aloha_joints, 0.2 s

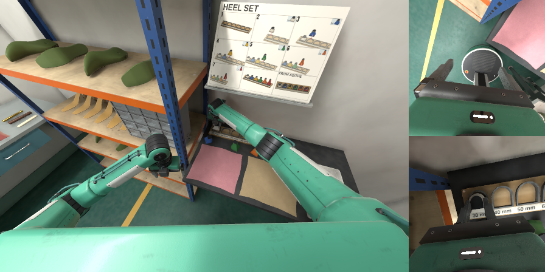R joints 60 5 -60 43 -144 74 55, 804 -102 63, 29 -11 -95, -34 -94 0, 30. L joints 31 33 -50 129 51 -115 69, 398 146 154, 0 0 -100, 0 -100 0, 110. Torso joints 742. Base. Camera 134 -1 729, 65 -1 -76, -2 -100 0
[0.548, 0.584, -0.874, 2.257, 0.888, -2.015, 1.208, 1.00, 1.049, 0.079, -1.054, 0.753, -2.513, 1.290, 0.965, 0.28, 0.742, 0.000, 0.000, 0.000]

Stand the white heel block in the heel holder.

[0.548, 0.584, -0.874, 2.257, 0.888, -2.015, 1.208, 1.00, 1.047, 0.078, -1.055, 0.746, -2.513, 1.284, 0.962, 0.19, 0.742, 0.000, 0.000, 0.000]
